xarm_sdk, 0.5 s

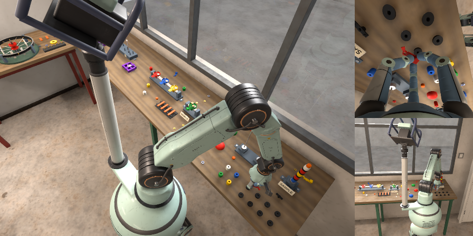R 364 -248 56, 1 -1 -100, -43 90 -1, 12, tips 0 -8 145, 16 8 146, -14 7 146. Base. Camera -180 -307 1021, 42 49 -76, 76 -65 0
arm.set_servo_cartesian([364.3, -248.1, 55.6, -179.5, 0.1, -154.7])
arm.set_gripper_position(70)
arm.move_thumb(0.0, -8.2, 144.8)
arm.move_index(15.6, 7.7, 146.2)
arm.move_middle(-14.4, 7.0, 145.7)
base.move(0.0, 0.0, 0.0)

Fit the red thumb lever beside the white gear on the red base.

arm.set_servo_cartesian([360.5, -170.2, 70.0, -180.1, 0.4, -204.4])
arm.set_gripper_position(0)
arm.move_thumb(0.0, -6.8, 143.7)
arm.move_index(8.7, 5.4, 143.7)
arm.move_middle(-8.2, 4.9, 143.0)
base.move(0.0, 0.3, 0.0)
